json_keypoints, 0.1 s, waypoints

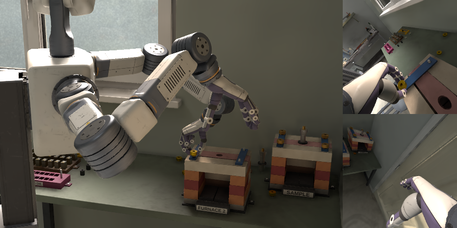R 420 -380 491, 0 0 -100, 100 0 0, 96, tips 15 -12 123, 21 106 124, 4 106 125, -13 107 122, -28 104 102. L 509 152 209, -1 -1 -100, 75 -66 0, 22, tips 16 -28 124, 24 -66 125, 6 -65 125, -10 -43 56, -22 -42 50. Base. Camera -41 -1502 896, 26 92 -30, 96 -27 0
{"right": {"points": [420.7, -380.5, 611.1, 362.5, -380.4, 491.2, 478.5, -380.5, 491.0], "thumb": [15.0, -12.0, 123.1], "index": [21.1, 105.7, 124.2], "middle": [4.0, 106.3, 125.3], "ring": [-12.5, 106.7, 121.6], "little": [-28.1, 104.4, 102.2]}, "left": {"points": [510.0, 153.1, 329.2, 524.3, 138.2, 209.2, 492.9, 166.3, 209.3], "thumb": [16.2, -28.1, 124.2], "index": [24.3, -65.6, 125.3], "middle": [6.5, -64.8, 125.3], "ring": [-9.9, -43.3, 55.9], "little": [-22.0, -42.0, 50.5]}, "base": [0.0, 0.0, 0.000]}

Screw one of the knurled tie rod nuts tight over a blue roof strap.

{"right": {"points": [420.2, -381.1, 610.3, 362.1, -381.0, 490.3, 478.1, -381.1, 490.2], "thumb": [14.9, -12.0, 123.1]}, "left": {"points": [509.8, 153.9, 331.2, 529.4, 141.7, 211.1, 488.9, 166.7, 211.4], "thumb": [16.1, -25.7, 124.2], "index": [24.3, -67.8, 125.2], "middle": [6.5, -67.3, 125.1], "ring": [-10.1, -42.7, 55.7], "little": [-21.2, -41.0, 51.2]}}
